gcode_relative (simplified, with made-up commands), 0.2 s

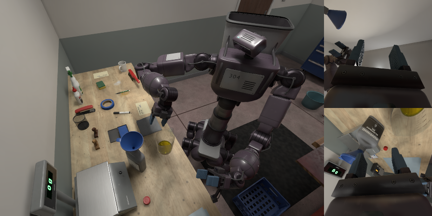R 486 -371 1203, 37 -22 -90, -43 82 -37, 60. L 669 -79 1170, 39 -83 41, 47 56 69, 60. Camera 958 -173 1848, -65 -24 -72, -36 93 1

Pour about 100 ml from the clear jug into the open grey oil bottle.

T1 G91 G1 X-30.1 Y13.5 Z-18.1 A4.2 B0.6 C-7.1 S59.8
